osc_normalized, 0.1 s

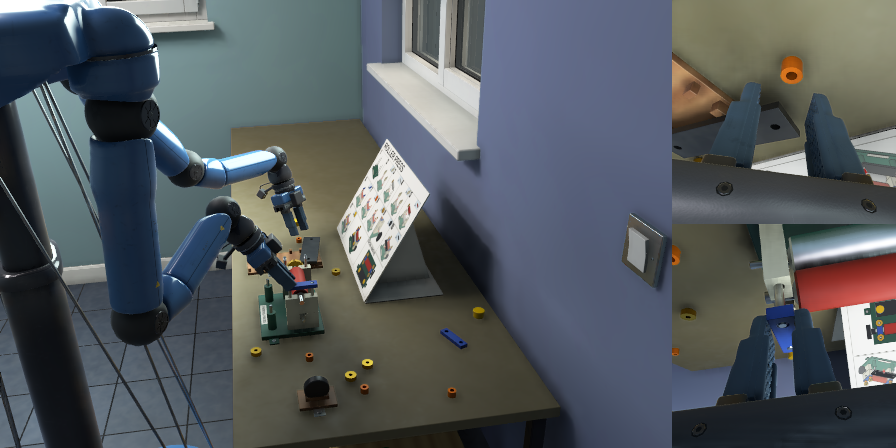R 396 -82 138, 54 -18 -82, 31 95 0, 18. L 610 343 47, 16 -31 -94, 90 44 1, 36. Base. Camera -76 -1279 868, 41 81 -42, 89 -46 -3

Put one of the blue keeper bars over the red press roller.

[-0.007, 0.004, 0.000, 0.000, 0.000, 0.000, 0.79, 0.000, 0.000, 0.000, 0.000, 0.000, 0.000, 0.23, 0.000, 0.000, 0.000]
